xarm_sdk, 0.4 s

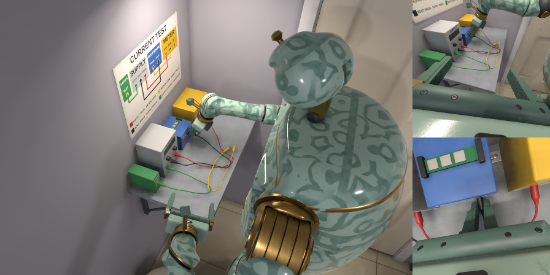R 475 -328 51, 44 -1 -90, -1 -100 1, 11. L 297 69 189, 27 -91 -32, -95 -21 -21, 110. Base. Camera 67 514 993, 26 -64 -72, -93 -38 0
right.set_servo_cartesian([475.2, -327.7, 50.8, 179.6, -26.0, -0.5])
right.set_gripper_position(87)
left.set_servo_cartesian([297.0, 68.8, 189.5, -146.0, -67.5, -109.5])
left.set_gripper_position(850)
base.move(0.0, 0.0, 0.0)

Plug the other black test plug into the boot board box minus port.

right.set_servo_cartesian([474.1, -327.3, 51.3, 179.6, -26.1, -0.6])
right.set_gripper_position(179)
left.set_servo_cartesian([296.1, 68.9, 189.7, -145.8, -67.5, -109.6])
base.move(-0.2, 0.0, -0.1)
